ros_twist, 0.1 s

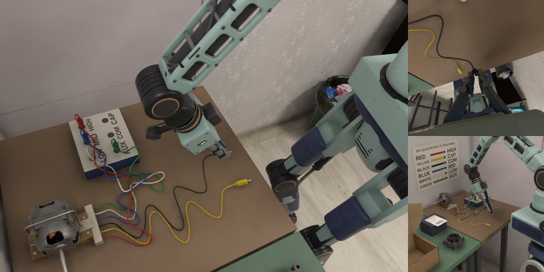R 436 -24 86, -52 -10 -85, 13 -99 4, 12. Base. Camera 641 377 705, -22 -57 -79, -96 25 10

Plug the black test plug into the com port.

twist: {linear: {x: 0.108, y: -0.055, z: 0.084}, angular: {x: 0.00, y: -0.71, z: -0.10}}
gripper: {position: 0.000}
cmd_vel: {linear: {x: 0.000, y: 0.000}, angular: {z: 0.00}}
